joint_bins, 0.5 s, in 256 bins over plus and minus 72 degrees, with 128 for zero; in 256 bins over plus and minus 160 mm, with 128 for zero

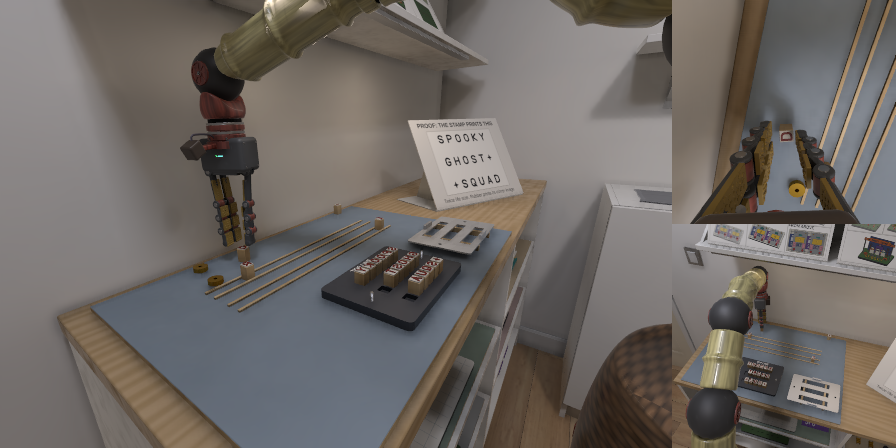R joints -34 36 16 57 0 71 84, 651 413 65, 0 -1 -100, -77 -64 0, 28. Torso joints 91. Camera 68 533 261, 83 -47 -31, -50 -86 -3

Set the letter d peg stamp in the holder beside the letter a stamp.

128 128 130 130 128 125 127 22 128
